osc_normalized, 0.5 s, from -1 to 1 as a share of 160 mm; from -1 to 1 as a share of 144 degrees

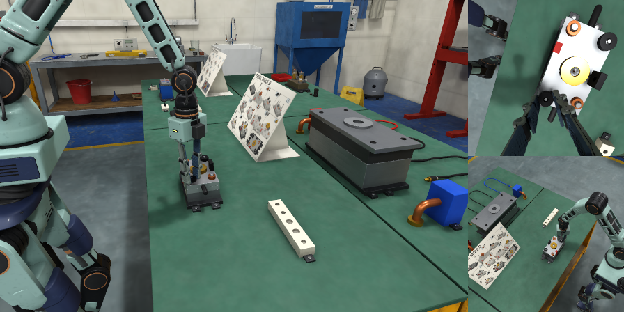R 447 -7 99, 1 -1 -100, 80 60 0, 29. Base. Camera 361 -831 552, 23 87 -43, 97 -25 0

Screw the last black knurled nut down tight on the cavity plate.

[0.000, -0.007, -0.001, 0.000, -0.002, -0.435, 1.00, 0.000, 0.000, 0.000]
